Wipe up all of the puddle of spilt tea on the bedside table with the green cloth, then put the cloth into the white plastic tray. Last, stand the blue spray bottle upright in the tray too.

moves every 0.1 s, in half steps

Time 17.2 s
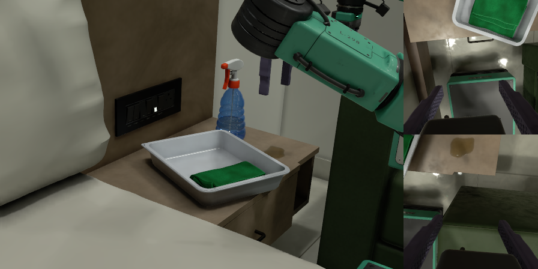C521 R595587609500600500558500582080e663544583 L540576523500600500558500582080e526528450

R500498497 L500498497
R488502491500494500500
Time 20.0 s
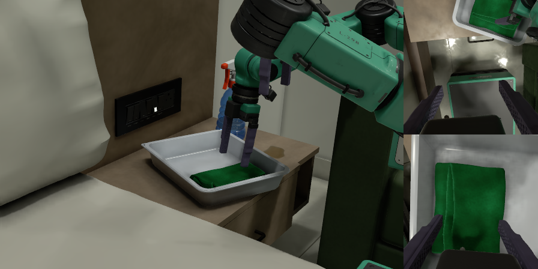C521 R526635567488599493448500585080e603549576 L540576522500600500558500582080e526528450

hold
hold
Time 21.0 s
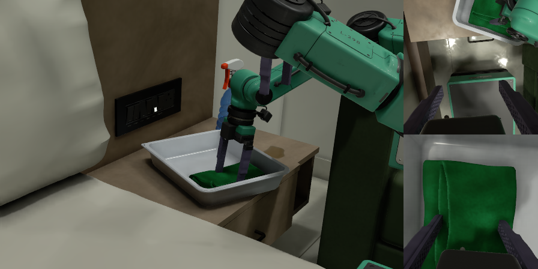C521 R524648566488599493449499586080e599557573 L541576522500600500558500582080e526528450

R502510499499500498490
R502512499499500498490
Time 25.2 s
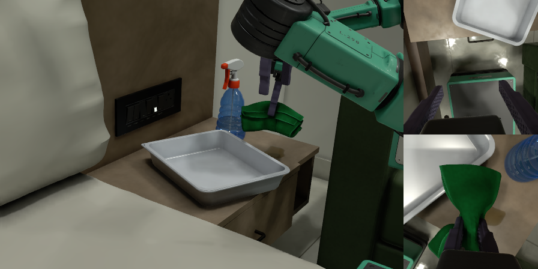C521 R554619612486599503522500598018e630542586 L540576522500600500558500582080e526528450

R554504579500540500500e528518507
R554506579502540499500
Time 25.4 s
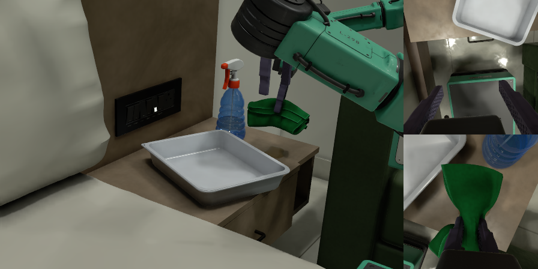C521 R560620620487599504536501593018e634544587 L540576522500600500558500582080e526528450

R556514578502540499500
R553526575502538499500
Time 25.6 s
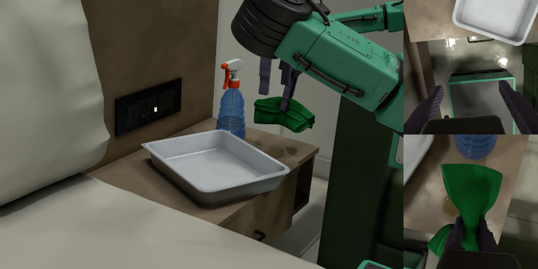C521 R566622629488599506548501588018e636546588 L540576522500600500558500582080e526528450

R543552561502530499500
R528578541503518500500
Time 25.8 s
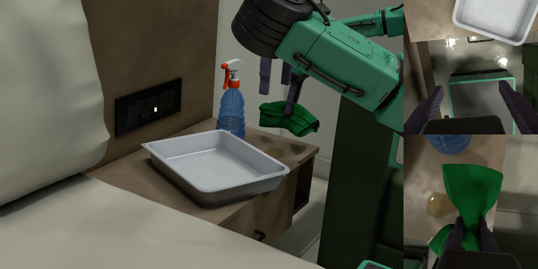C521 R570629635489599507556501583018e635548588 L540576522500600500558500582080e526528450

R515590524503508500500
R508588511e472536499
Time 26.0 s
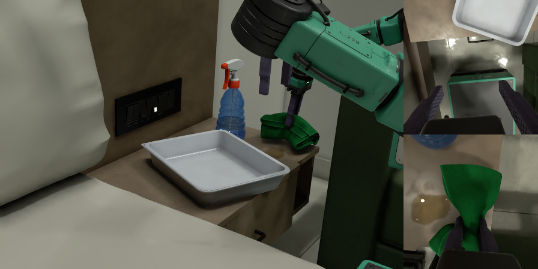C521 R572639637489599507558500582018e633553588 L540576522500600500558500582080e526528450

R500574500e472528496
R493554490e475522496
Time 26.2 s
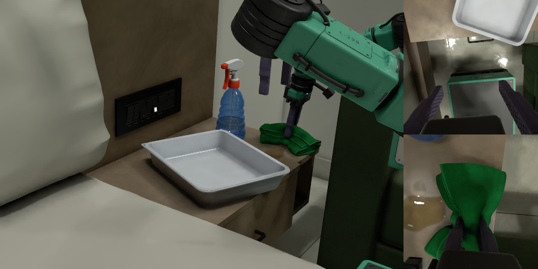C521 R571647637489599508557500582018e630556588 L540576522500600500558500582080e526528450

R482530473
R476514461500502500500
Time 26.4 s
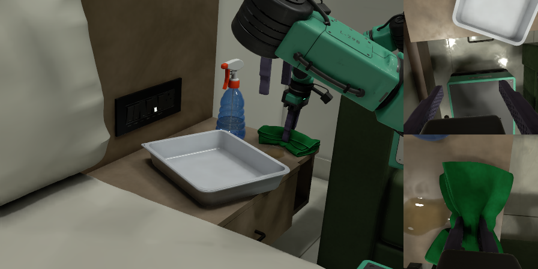C521 R569648635489599509558499582018e629557587 L541576522500600500558500582080e526528450

R469510451e496506498
R467510449e494512499
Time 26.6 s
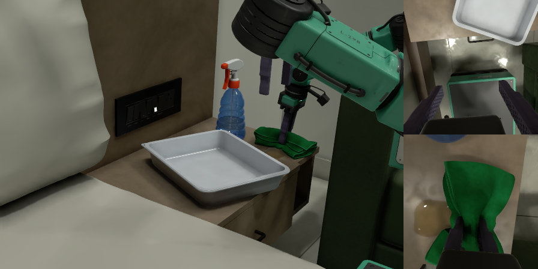C521 R566648630489599509558499581018e629557587 L540576522500600500558500582080e526528450

R467510449e489506498
R466510448 L500500500
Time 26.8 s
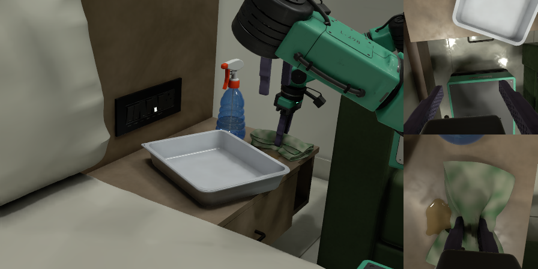C521 R563648626489599509558499581018e628557587 L540576522500600500558500582080e526528450

R466510448
R467510449
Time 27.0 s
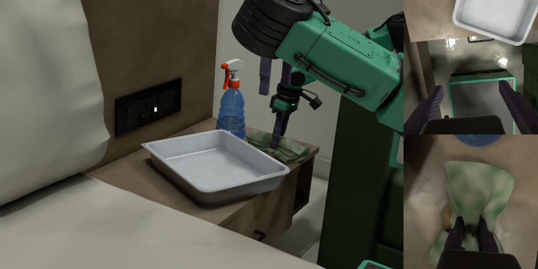C521 R559648621489599509558499581018e627556587 L540576522500600500558500582080e526528450

R468510447
R469510446
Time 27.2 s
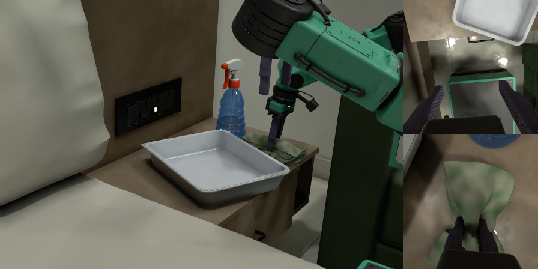C521 R556648617489599510558499581018e626556587 L540576522500600500558500582080e526528450

R479510446
R492510449
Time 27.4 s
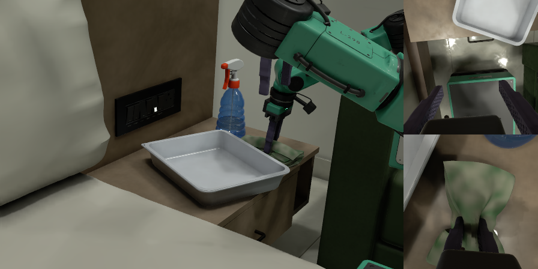C521 R554648612489599510558499581018e625556587 L540576522500600500558500582080e526528450

R517510465
R536510485
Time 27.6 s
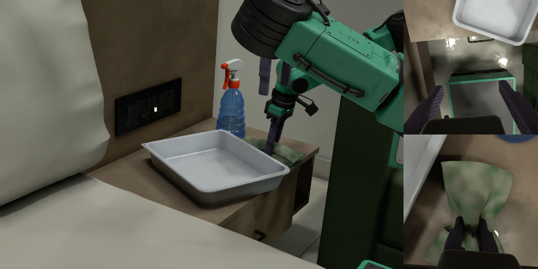C521 R556648610488599509558499582018e627556587 L540576522500600500558500582080e526528450

R544510512
R543510531
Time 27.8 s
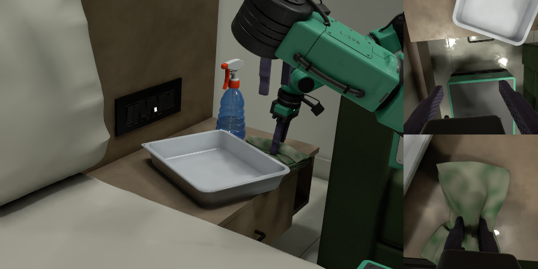C521 R560648612487599508558501581018e631556588 L540576522500600500558500582080e526528450

R538510544
R535508547
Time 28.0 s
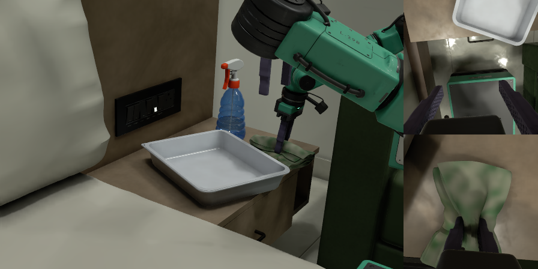C521 R563648616488599508558501581018e633556588 L540576522500600500558500582080e526528450

R532506546
R525508546
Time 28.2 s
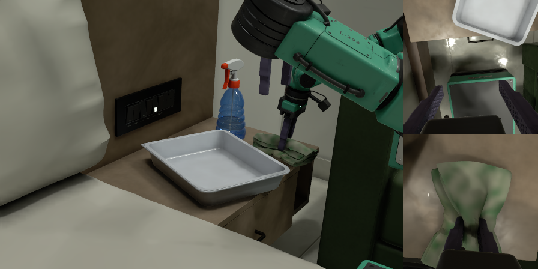C521 R566648621488599508558501581018e634556588 L540576522500600500558500582080e526528450

R500506537
R476506521
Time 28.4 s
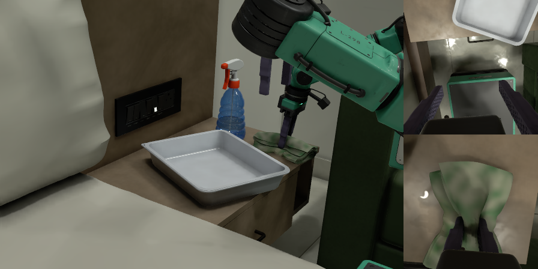C521 R565648625489599507558501581018e632557588 L541576522500600500558500582080e526528450

R464506495
R463506470
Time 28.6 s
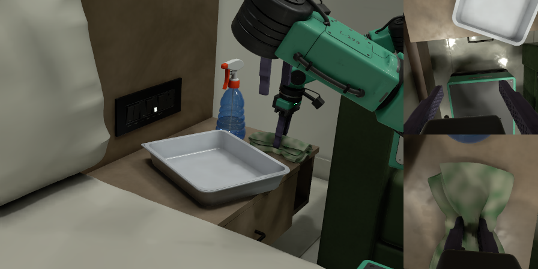C521 R562649624489599508558499581018e628558587 L540576522500600500558500582080e526528451

R465506453
R467506449
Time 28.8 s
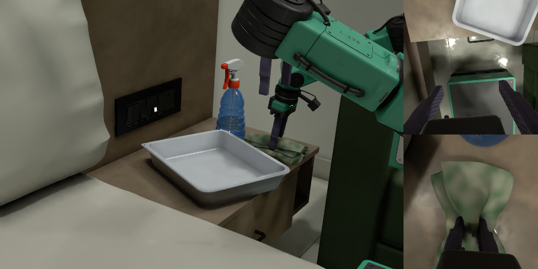C521 R558648620489599509558499581018e627558587 L540576522500600500558500582080e526528450

R467506449
R470506450
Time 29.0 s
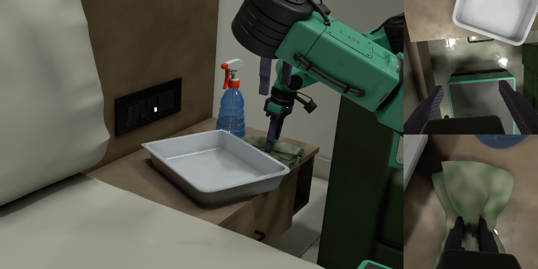C521 R555648615489599509558499581018e625558587 L540576522500600500558500582080e526528450

R493506453
R514506462e518490504
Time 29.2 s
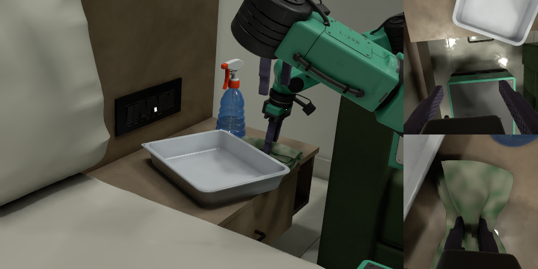C521 R554648611489599509558499581018e625558587 L540576522500600500558500582080e526528450

R528506491
R534504519
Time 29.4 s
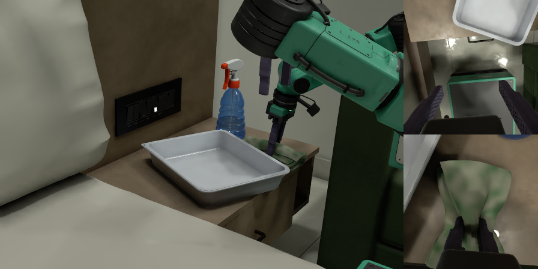C521 R557648611488599508558500582018e628556587 L540576522500600500558500582080e526528450

R536490535
R529470536
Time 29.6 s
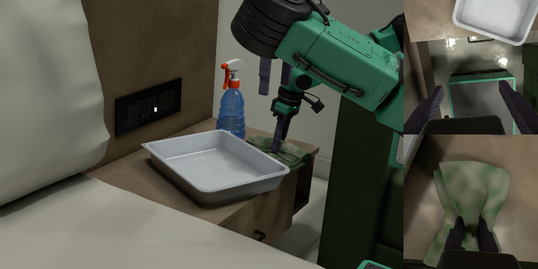C521 R561647615489599508558500581018e631556588 L540576522500600500558500582080e526528450

R512432523
R498400504
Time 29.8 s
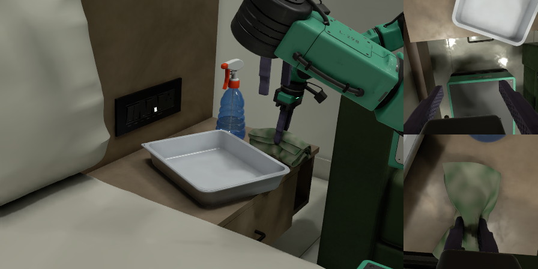C521 R561639617488599508558500581018e634554588 L540576523500600500558500582080e526528450

R487388482502492499500e512462499
R475394466500482500500e498460497
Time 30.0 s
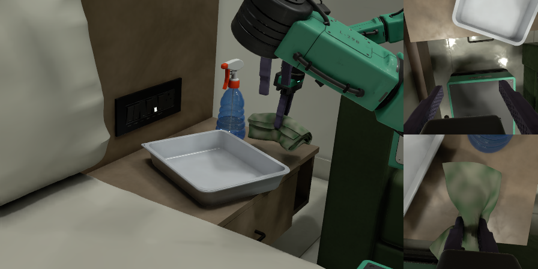C521 R559627615488599508555500584018e636550588 L540576522500600500558500582080e526528450

R465418453499472498500
R460442443499464498500
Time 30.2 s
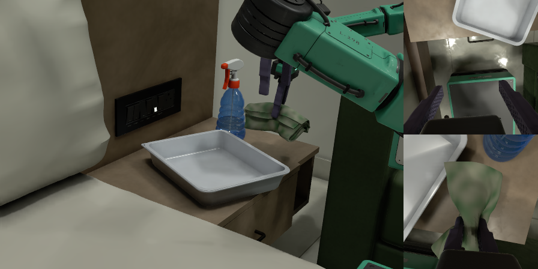C521 R556620610488599506546500589018e635547588 L540576522500600500558500582080e526529450

R458460437500460500500
R459470438500460500500
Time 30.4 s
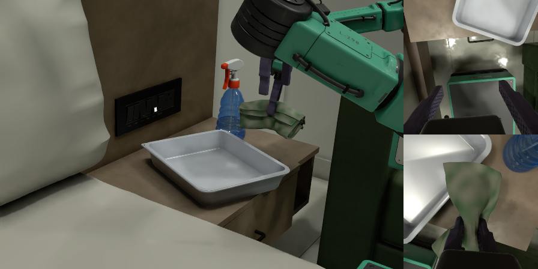C521 R551616603487599505533500595018e632545587 L540576522500600500558500582080e526529450

R466480448500466500500
R476486461500474500500
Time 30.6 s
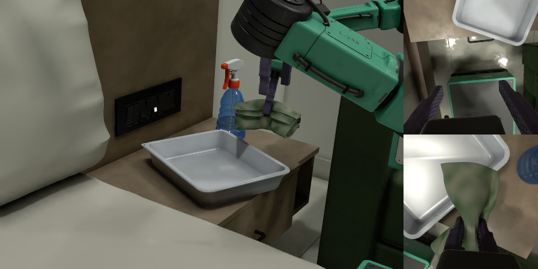C521 R547615598487599503522500598018e629545587 L540576522500600500558500582080e526529450

R487492480
R497496492500494500500
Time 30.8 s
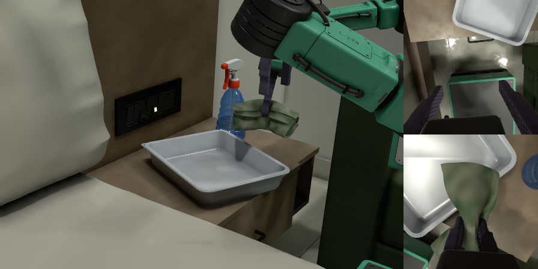C521 R546614597487599503519500598018e628544586 L540576522500600500558500582080e526529450

R500498497500496500500
hold
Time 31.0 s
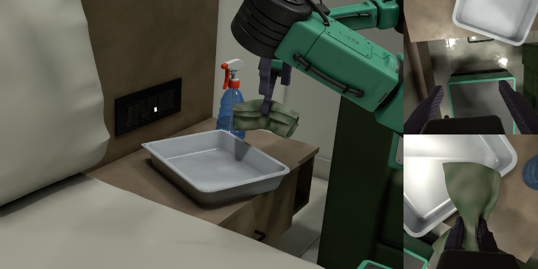C521 R546614597487599502518500598018e628544586 L540576522500600500558500582080e526529450

R502498499500496500500
hold
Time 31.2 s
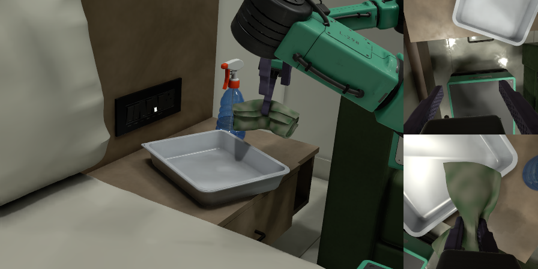C521 R546614597487599502517500598018e628544586 L540576522500600500558500582080e526529450

hold
hold
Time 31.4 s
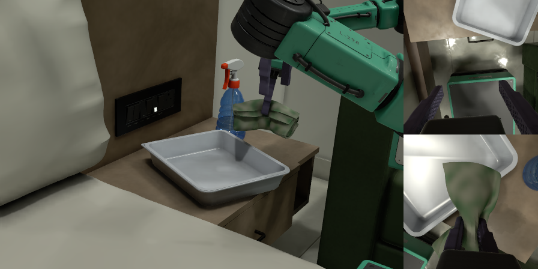C521 R546614597487599502517500599018e628544586 L540576522500600500558500582080e526529450

hold
hold
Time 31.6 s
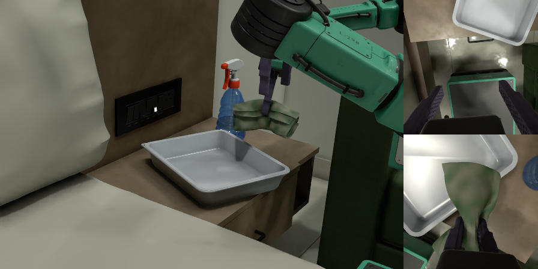C521 R546614597487599502517500598018e628544586 L540576522500600500558500582080e526529450

hold
hold
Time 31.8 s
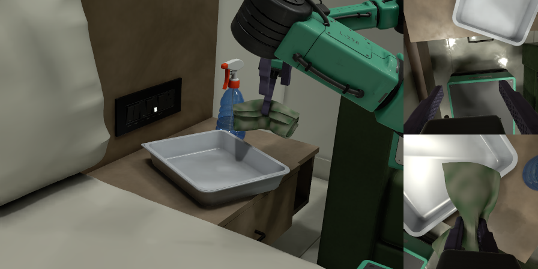C521 R546614597487599502517500598018e628544586 L540576522500600500558500582080e526529450

hold
hold
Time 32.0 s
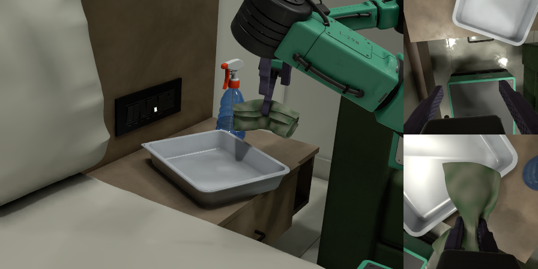C521 R546614597487599502517500598018e628544586 L540576522500600500558500582080e526529450

hold
hold
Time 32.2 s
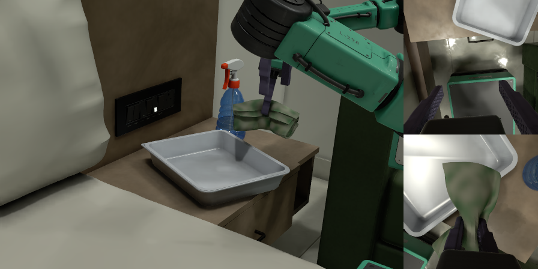C521 R546614597487599502517500598018e628544586 L540576522500600500558500582080e526529450

hold
hold
